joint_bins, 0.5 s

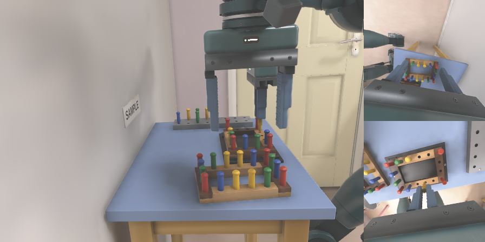R joints 102 34 -113 127 -92 72 -89, 325 -103 823, 0 0 -100, 0 -100 0, 11. L joints 103 46 -102 117 -83 84 -21, 399 168 891, 0 1 -100, 100 0 0, 80. Torso joints 306. Base. Camera 456 524 1001, 9 -95 -29, -99 -7 -7

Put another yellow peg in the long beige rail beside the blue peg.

122 111 129 122 124 127 140 0 128 128 128 128 128 128 128 186 128 128 128 128
